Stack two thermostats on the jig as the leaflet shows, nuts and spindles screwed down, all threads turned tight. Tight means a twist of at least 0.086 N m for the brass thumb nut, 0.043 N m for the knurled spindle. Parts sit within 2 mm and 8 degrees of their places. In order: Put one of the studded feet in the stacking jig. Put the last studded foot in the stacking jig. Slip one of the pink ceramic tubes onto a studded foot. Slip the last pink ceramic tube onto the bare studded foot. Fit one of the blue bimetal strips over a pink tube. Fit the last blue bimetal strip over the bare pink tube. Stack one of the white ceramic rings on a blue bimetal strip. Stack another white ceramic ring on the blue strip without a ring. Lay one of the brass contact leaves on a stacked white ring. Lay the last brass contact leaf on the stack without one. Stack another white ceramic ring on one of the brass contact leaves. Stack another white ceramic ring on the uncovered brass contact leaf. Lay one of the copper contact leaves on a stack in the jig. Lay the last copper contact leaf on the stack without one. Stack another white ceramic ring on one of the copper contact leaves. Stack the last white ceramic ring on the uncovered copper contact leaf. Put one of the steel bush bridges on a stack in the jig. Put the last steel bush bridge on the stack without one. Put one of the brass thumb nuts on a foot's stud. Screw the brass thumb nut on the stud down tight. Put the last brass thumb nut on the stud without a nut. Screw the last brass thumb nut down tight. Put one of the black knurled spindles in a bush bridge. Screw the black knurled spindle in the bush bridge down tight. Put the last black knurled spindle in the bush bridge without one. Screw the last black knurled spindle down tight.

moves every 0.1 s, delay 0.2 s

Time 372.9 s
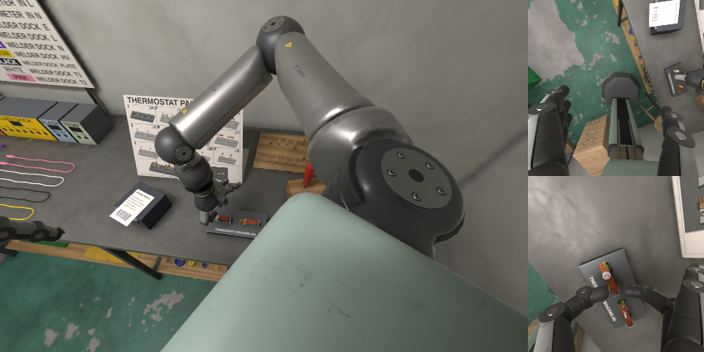C552 R464650333507599511547487588016t500482629i523599632m500516631r477602629e508544364 L415569264501600499561500579126t500576645i523426647m500426647r477426647e402486190 E448552

R513499512498546500500
R513499511498546501500
R513500511498547501500
R513500511498546501500
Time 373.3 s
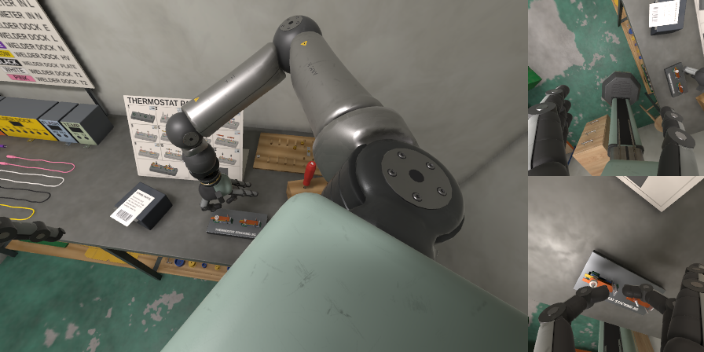C552 R469650338512599501591489539016t500482629i523599632m500516631r477602629e516544366 L415569264501600499561500579126t500576645i523426647m500426647r477426647e402486189 E448552

R512499511498544502500
R512499512498545502500e533504500
R512499511499546502500e533504499
R511499511499546502500e533505498
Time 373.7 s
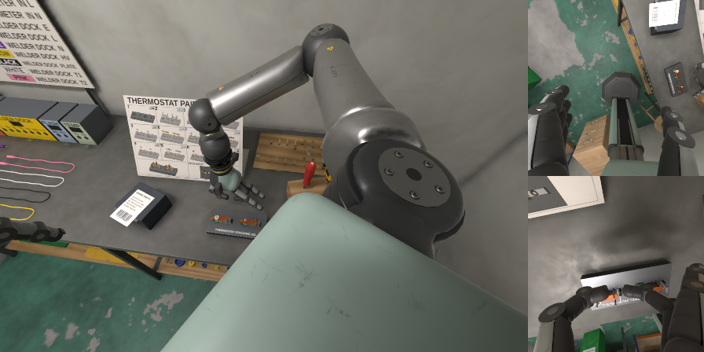C552 R474650343507599491596491472016t500482629i523599632m500516631r477602629e531548368 L415569264501600499561500579126t500576645i523426647m500426647r477426647e402486189 E448552

R511499511499545503500
R512499513500546503500
R515499515501545502500
R521498528501539502500
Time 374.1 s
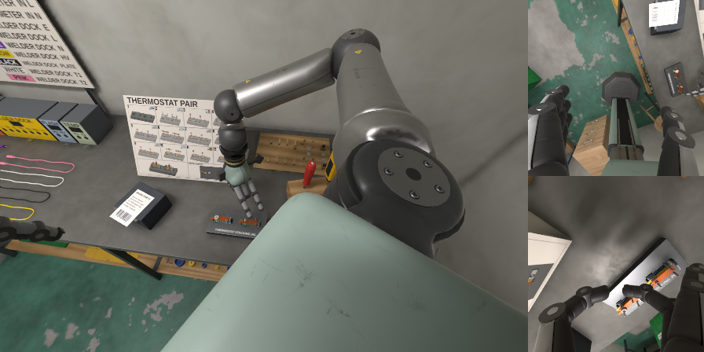C552 R479650348496599489556493417016t500482629i523599632m500516631r477602629e546549367 L415569264501600499561500579126t500576645i523426647m500426647r477426647e402486189 E448552

R528499541500530501500
R531499551500518501500
R529499555
R525499556
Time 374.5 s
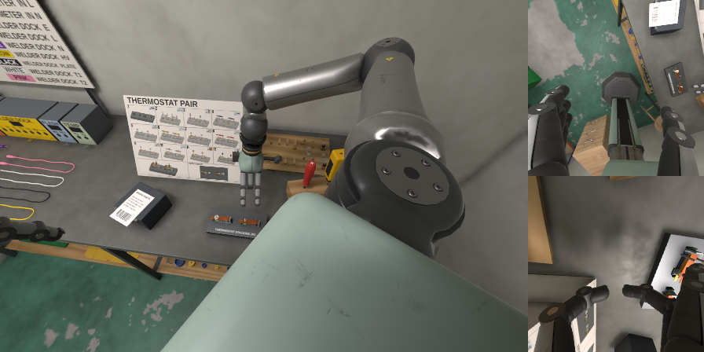C552 R488650363489599493506494400016t500482629i523599632m500516631r477602629e562552363 L415569264501600499561500579126t500576645i523426647m500426647r477426647e402486190 E448552

R520499558
R516505556
R512514551
R502520539e472501512
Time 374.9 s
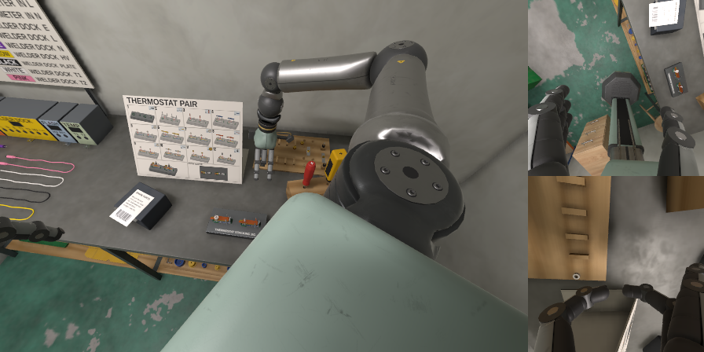C552 R498650389488599493504494400016t500482629i523599632m500516631r477602629e567552360 L415569264501600499561500579126t500576645i523426647m500426647r477426647e402486189 E448552

R491523526
R483517514
R482511504
R487505500
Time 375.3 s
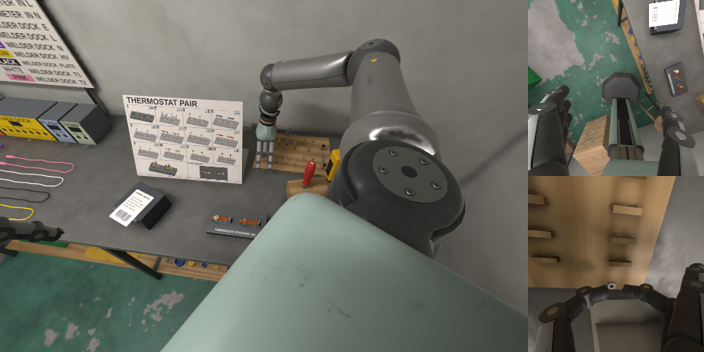C552 R498659404489599493504494400016t500482629i523599632m500516631r477602629e556553364 L415569264501600499561500579126t500576645i523426647m500426647r477426647e402486189 E448552

R494501498
hold
hold
hold
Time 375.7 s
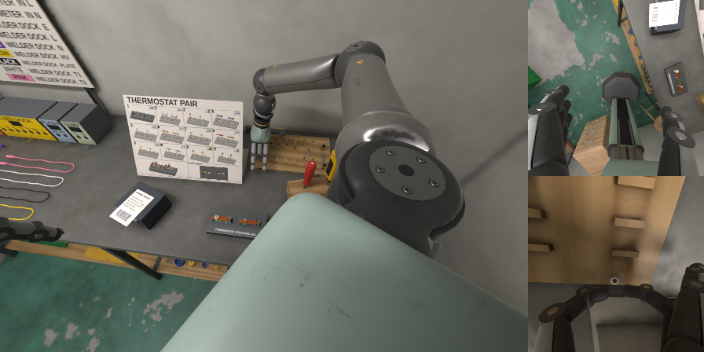C552 R493662405489599494504494400016t500482629i523599632m500516631r477602629e550554366 L415569264501600499561500579126t500576645i523426647m500426647r477426647e402486189 E448552

R500499499
hold
hold
hold
hold
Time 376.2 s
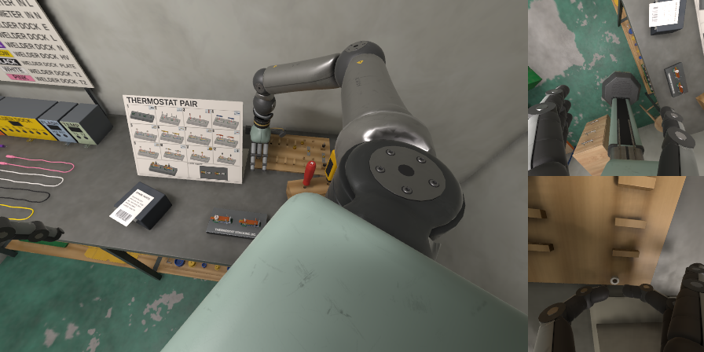C552 R493662405489599494504494400016t500482629i523599632m500516631r477602629e550554366 L415569264501600499561500579126t500576645i523426647m500426647r477426647e402485189 E448552

hold
R501500499
R501502499500501500500
R501502499
R500501499
R500502498
R500504498
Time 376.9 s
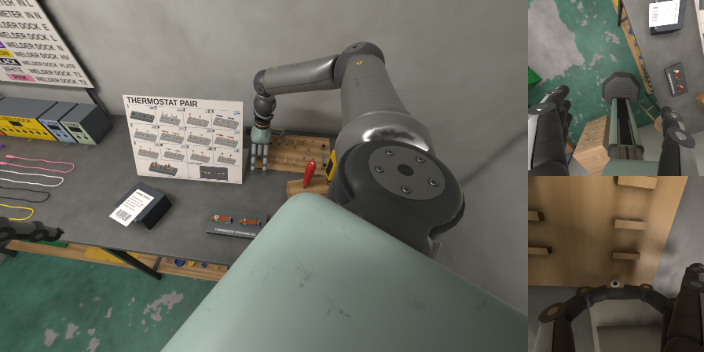C552 R494663405489599494503494400016t500482629i523599632m500516631r477602629e550555366 L415569264501600499561500579126t500576645i523426647m500426647r477426647e402486189 E448552

R500505499
R500506499
R500504498
R500501498
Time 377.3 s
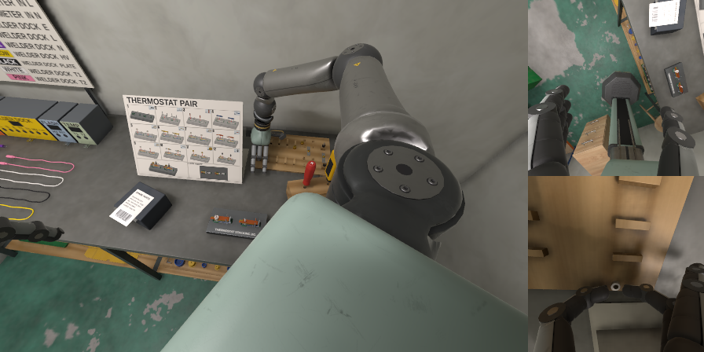C552 R493665405489599494503494400016t500482629i523599632m500516631r477602629e549556366 L415569264501600499561500579126t500576645i523426647m500426647r477426647e402485189 E448552

hold
R500499499
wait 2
Rt500502500i500503497m500498500
Rt500505500m500495500
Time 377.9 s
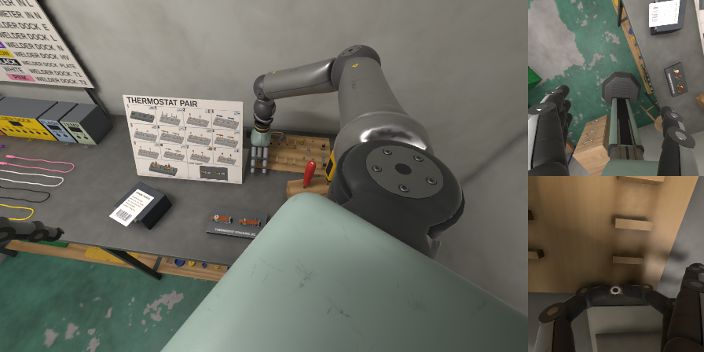C552 R493667405489599494503494400016t500482629i523599632m500516631r477602629e549556366 L415569264501600499561500579126t500576645i523426647m500426647r477426647e402485189 E448552

Rt500505500
Rt500505500i500504496m500495500
Rt500499500m500499500
Rt500500498i500503497m500497498r500499501
Rt500501498i500501500m500496497r500496503
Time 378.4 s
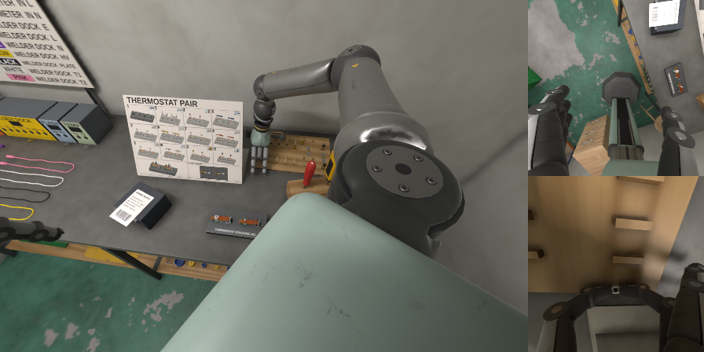C552 R493666405489599494503494400008t500486630i523598633m500512631r477602629e549556366 L415569264501600499561500579126t500576645i523426647m500426647r477426647e402485189 E448552

Rt500503498i500499501m500495498r500494505
Ri500498502m500497499r500494505
Ri500497503r500494505
Rr500494504
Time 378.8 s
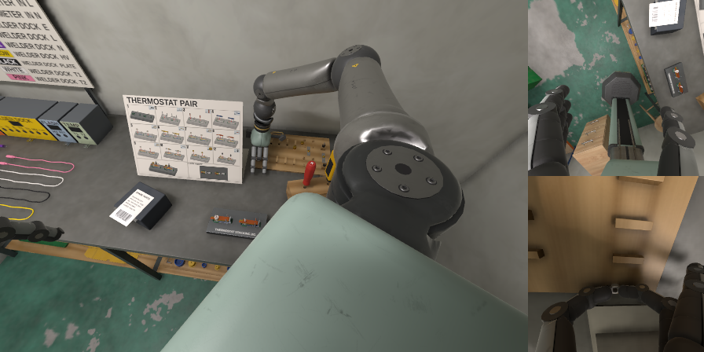C552 R493666405489599494503494400007t500486628i523598634m500511630r477598633e549556366 L415569264501600499561500579126t500576645i523426647m500426647r477426647e402485189 E448552

Ri500498502r500498502
R500496499
R502492499r500498501
R508485498m500496499r500498501
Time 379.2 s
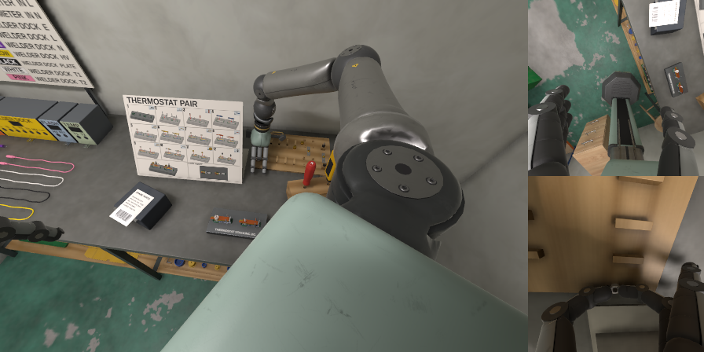C552 R493666405489599494503494400007t500486629i523594637m500511630r477593637e549556366 L415569264501600499561500579126t500576645i523426647m500426647r477426647e402485189 E448552

R515477495
R519469490i500499501r500497502
R517465481
R505471463500499500500
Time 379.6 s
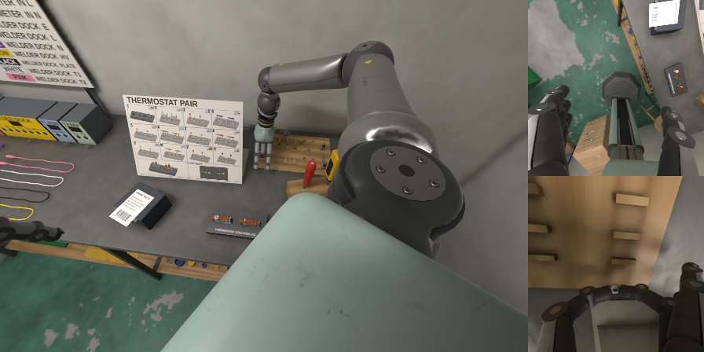C552 R498659404489599494503494400007t500486629i523594636m500510631r477591638e554554365 L415569264501600499561500579126t500576645i523426647m500426647r477426647e402485189 E448552

R492483447500497499500
R486491439500489499500
R485497440500479499500
R488499452500467499500
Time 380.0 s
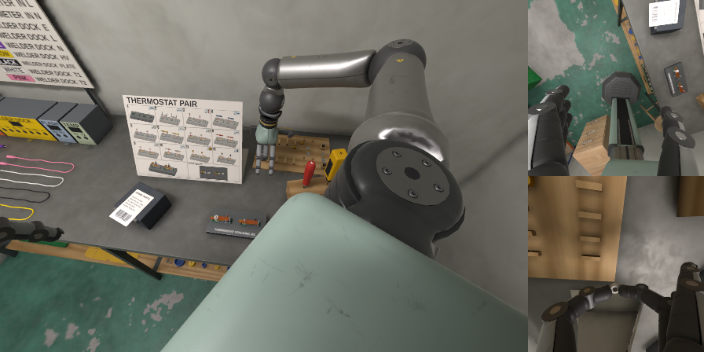C552 R498649387489599494507495400007t500486629i523593637m500510631r477588640e566552360 L415569264501600499561500579126t500576645i523426647m500426647r477426647e402486189 E448552

R492499465500458499500e486495506 Le500500503
R493500471500454499500
R493499472500453499500
R493499472500454499500
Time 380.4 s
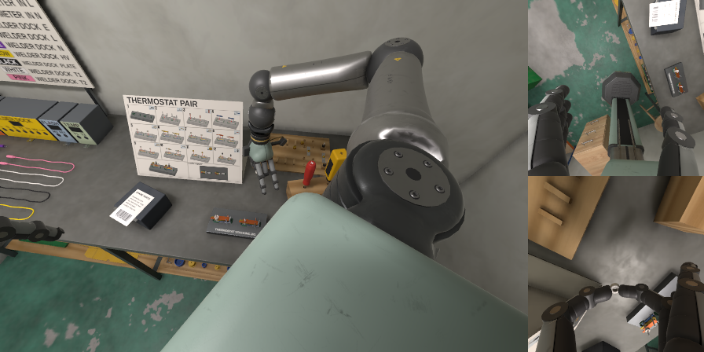C552 R494649368495599491557495418007t500486629i523593637m500510631r477588640e565551361 L415569264501600499561500579126t500576645i523426647m500426647r477426647e402486190 E448552

R493499472500454499500
R494500471501454499500
R494499472501455500500e477494505
R493499472501454500500
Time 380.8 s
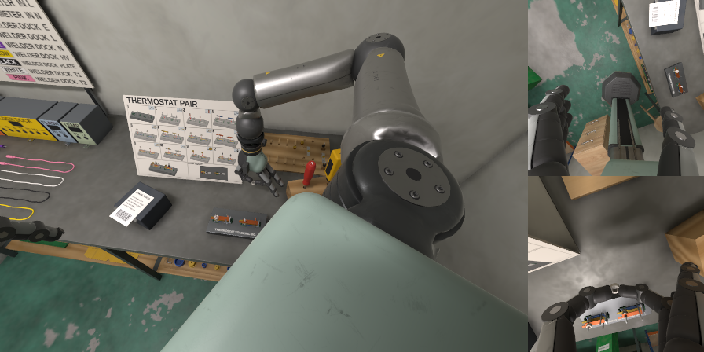C552 R491649356503599490597495474007t500486629i523593637m500510631r477588640e557550364 L415569264501600499561500579126t500576645i523426647m500426647r477426647e402486189 E448552

R493499471501454500500
R494500471500454500500
R493499471500453501500
R493499473501456501500e474497503
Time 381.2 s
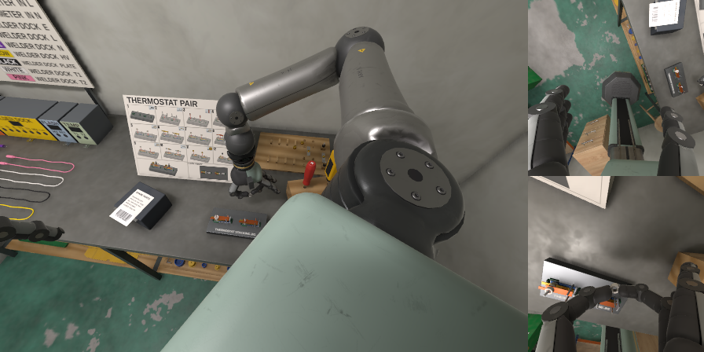C552 R488649344508600495590495543007t500486629i523593637m500510631r477588640e547549366 L415569264501600499561500579126t500576645i523426647m500426647r477426647e402486189 E448552

R494499473501458501500e473496502
R495500476500462500500e476497502
R497502481500470500500t500502499i500501499m500496497
R498507485500477501500
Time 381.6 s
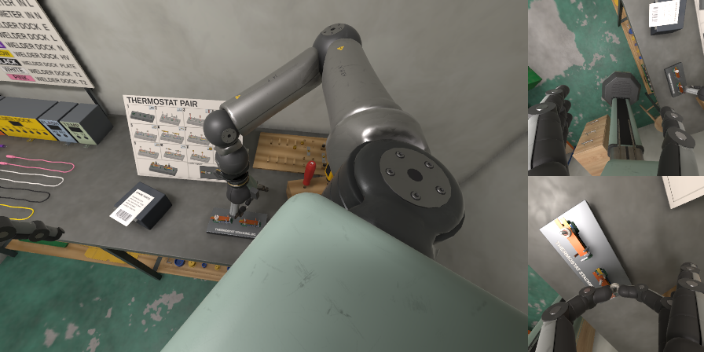C552 R486649333508600501545495589007t500486629i523593637m500510631r477588640e536548368 L415569264501600499561500579126t500576645i523426647m500426647r477426647e402486190 E448552

R499510489500484500500
R499507494500491500500
R499503498
R500501499
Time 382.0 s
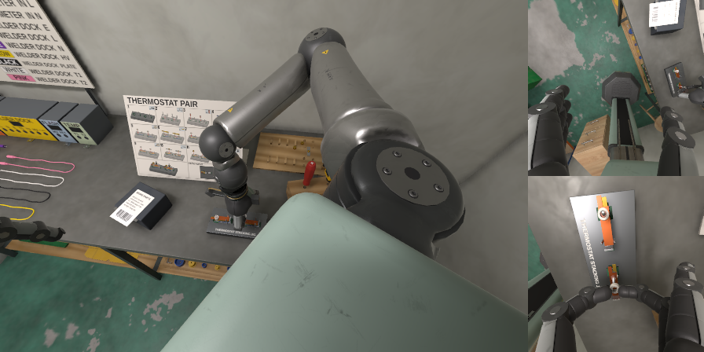C552 R485652328507600504514495599007t500486629i523591639m500510630r477588640e529549368 L415569264501600499561500579126t500576645i523426647m500426647r477426647e402486190 E448552

R501500499
hold
hold
hold
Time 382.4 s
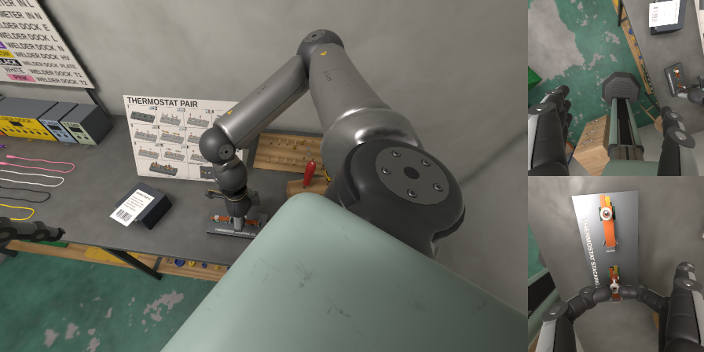C552 R484653328507600503514496599007t500486629i523590639m500510630r477588640e529550368 L415569264501600499561500579126t500576645i523426647m500426647r477426647e402486190 E448552

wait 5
R500499499500500501500
R501500499
R501500499500499502500
R501500499
R501500499500500502500
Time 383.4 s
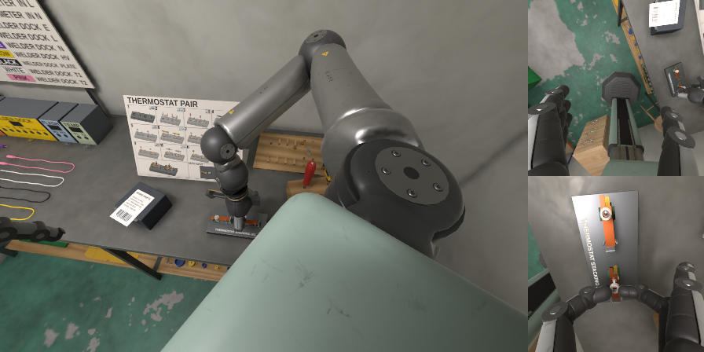C552 R485653328506600503514496599007t500486629i523590639m500510630r477588640e530550368 L415569264501600499561500579126t500576645i523426647m500426647r477426647e402486190 E448552

R501500499
R502500499500500501500
R502500499500500502500
R501502499
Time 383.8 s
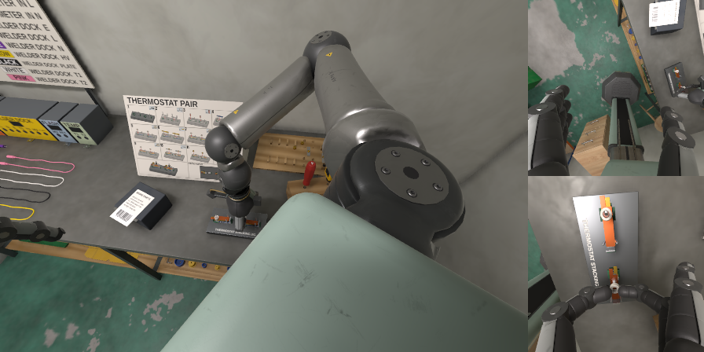C552 R485654328503600503514496599007t500486629i523590639m500510630r477588640e532551368 L415569264501600499561500579126t500576645i523426647m500426647r477426647e402486190 E448552

R500504499
R500505499
R501505499
R501505499
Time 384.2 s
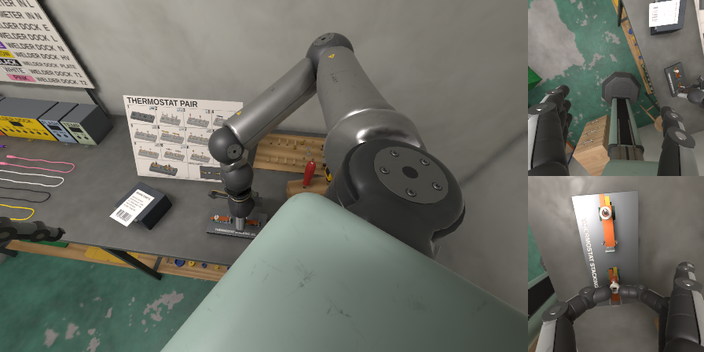C552 R485655328501600503514497599007t500486629i523590639m500510630r477588640e534552368 L415569264501600499561500579126t500576645i523426647m500426647r477426647e402486190 E448552

R500504499
R500502499
R500501499
R500501498
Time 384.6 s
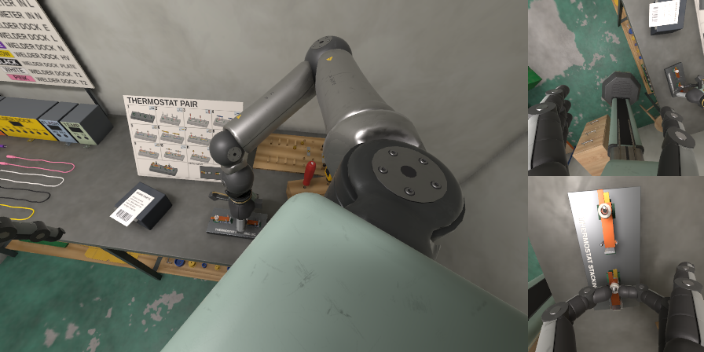C552 R485657328501600503514497599007t500486629i523590639m500510630r477588640e533553368 L415569264501600499561500579126t500576645i523426647m500426647r477426647e402486190 E448552

R500502498
R500499499
hold
hold
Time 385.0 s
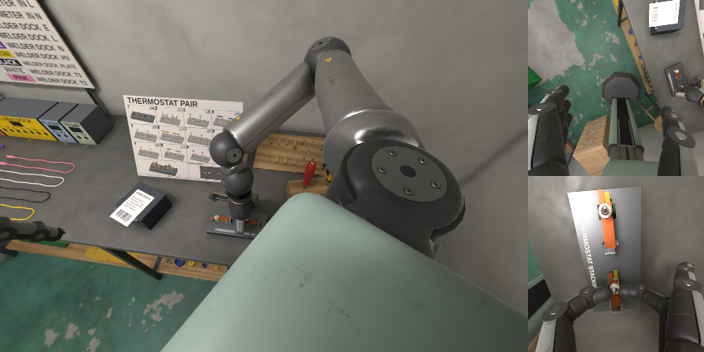C552 R485658328501600503514497599007t500486628i523590639m500511630r477588640e533553368 L415569264501600499561500579126t500576645i523426647m500426647r477426647e402486190 E448552

hold
R501499499
hold
hold
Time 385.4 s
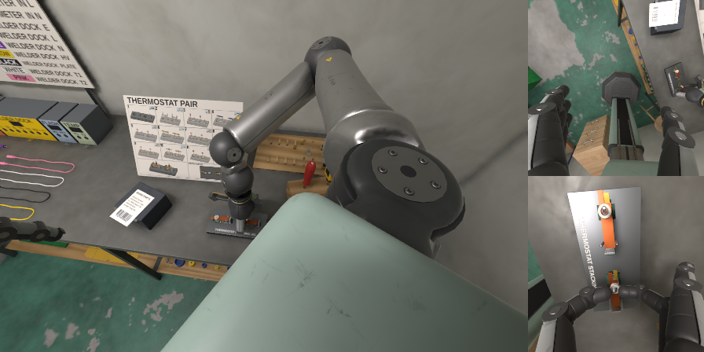C552 R485658328501600503514497599007t500486629i523590639m500511630r477588640e533553368 L415569264501600499561500579126t500576645i523426647m500426647r477426647e402486190 E448552

hold
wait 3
R500499498
hold
R500498499
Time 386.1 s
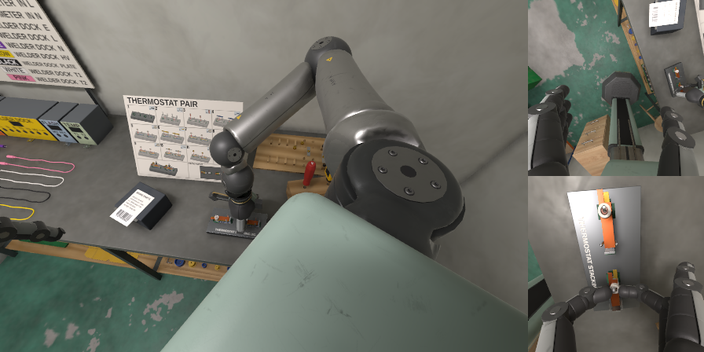C552 R485657328501600503514497599007t500486629i523590639m500510630r477588640e534553368 L415569264501600499561500579126t500576645i523426647m500426647r477426647e402486190 E448552

R500498499
R500499498
R500500498
R500501498500500501500
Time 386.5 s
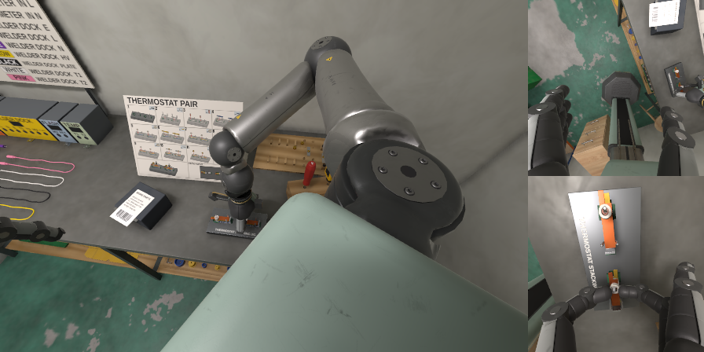C552 R485657328501600503514497599007t500486629i523590639m500510630r477588640e533553368 L415569264501600499561500579126t500576645i523426647m500426647r477426647e402486190 E448552

R500501499
R501502499
R501503499
R500499499
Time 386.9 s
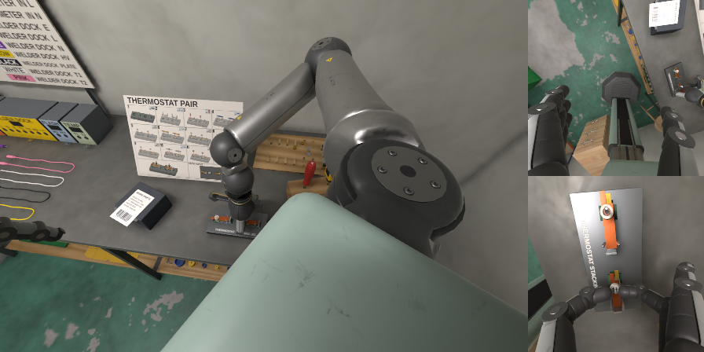C552 R485658327500600503514497599007t500486629i523590639m500510630r477588640e534553368 L415569264501600499561500579126t500576645i523426647m500426647r477426647e402486190 E448552

hold
hold
R501499499
hold
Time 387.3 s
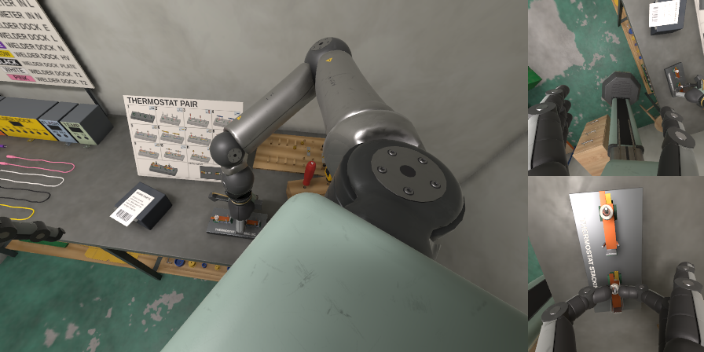C552 R484658327500600503514497599007t500485629i523590639m500510630r477588640e534554368 L415569264501600499561500579126t500576645i523426647m500426647r477426647e402486190 E448552

hold
hold
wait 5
R501499499498500501500
R501499500496500503500
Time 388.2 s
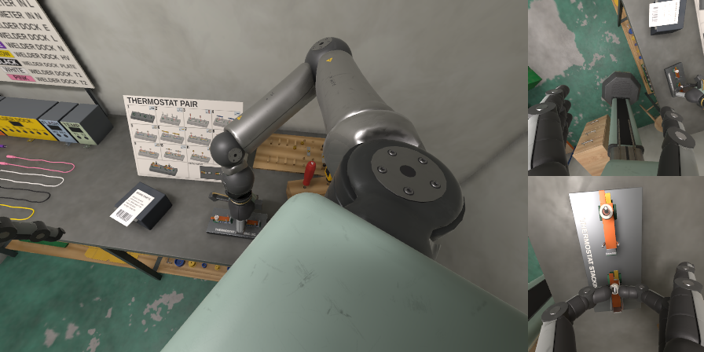C552 R485658327501600503514497599007t500485629i523590639m500510630r477588640e534554368 L415569264501600499561500579126t500576645i523426647m500426647r477426647e402486190 E448552

R502499500495500504500
R501500500495500504500
R500500500496500503500
R500499500498500502500
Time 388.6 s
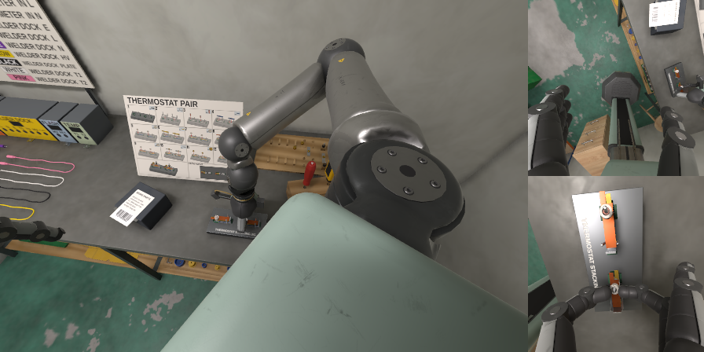C552 R485658328496600497514504599007t500485629i523590639m500510630r477588640e540554367 L415569264501600499561500579126t500576645i523426647m500426647r477426647e402486190 E448552

R500499499
R500500498501500500500
hold
R501500499t500503498m500497499
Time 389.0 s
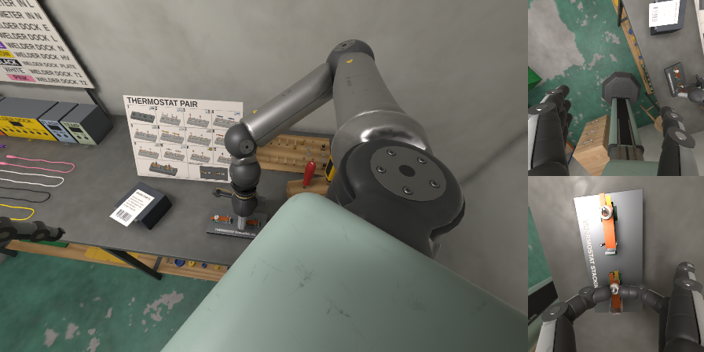C552 R485658328494600494514507599007t500485629i523590639m500510630r477588640e545554367 L415569264501600499561500579126t500576645i523426647m500426647r477426647e402486190 E448552

R501501499
hold
R500501499
hold
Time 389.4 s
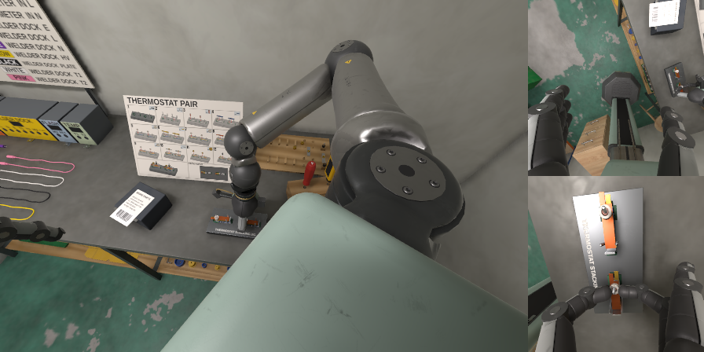C552 R485659328494600495514506599007t500485629i523590639m500510630r477588640e544554367 L415569264501600499561500579126t500576645i523426647m500426647r477426647e402486190 E448552

R500501499
hold
R501501499
hold
